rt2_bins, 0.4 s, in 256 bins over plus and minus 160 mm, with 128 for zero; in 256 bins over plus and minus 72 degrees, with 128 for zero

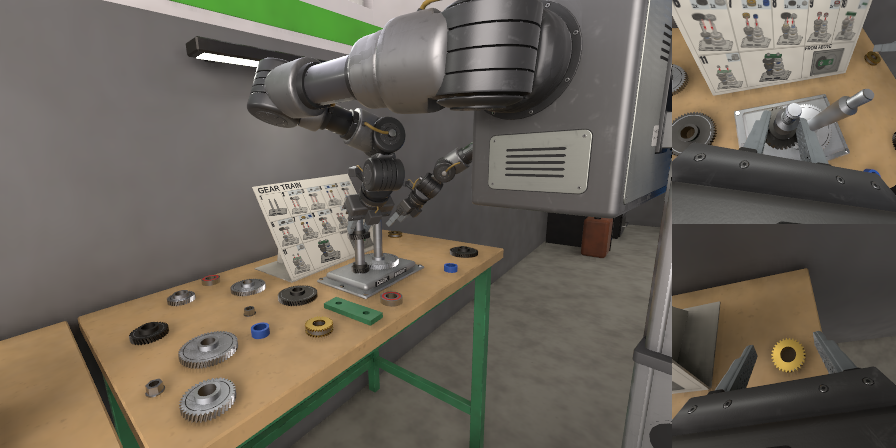R 776 -336 64, 69 15 -71, 22 -98 0, 80. L 519 72 152, 68 -20 -71, -29 -96 0, 36. Base. Camera -150 630 358, 79 -57 -22, -60 -80 -6

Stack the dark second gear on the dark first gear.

0 128 128 128 128 128 128 71 128 128 85 128 128 128 254 128 128 128
